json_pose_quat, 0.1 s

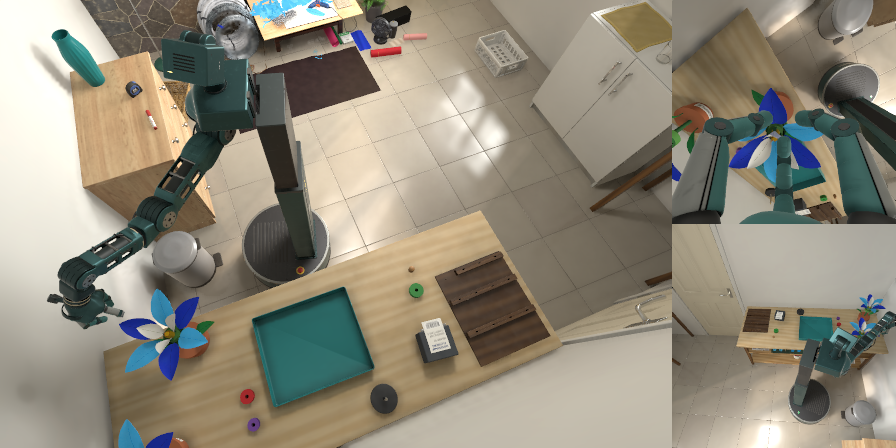R 417 555 386, -1 0 -100, -70 -71 1, 31, tips 0 -24 152, 21 12 153, -20 12 152. Base. Camera -257 805 1478, -2 -40 -92, -100 8 -1
{"arm": {"position": [0.417, 0.555, 0.386], "rotation": [0.002, 0.925, -0.380, -0.004], "gripper": 0.031, "thumb": [0.000, -0.024, 0.152], "index": [0.021, 0.012, 0.153], "middle": [-0.020, 0.012, 0.152]}, "base": [0.000, 0.000, 0.000]}

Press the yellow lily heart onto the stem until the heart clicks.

{"arm": {"position": [0.424, 0.551, 0.388], "rotation": [0.001, 0.925, -0.380, -0.002], "thumb": [0.000, -0.024, 0.153], "index": [0.020, 0.012, 0.152]}}
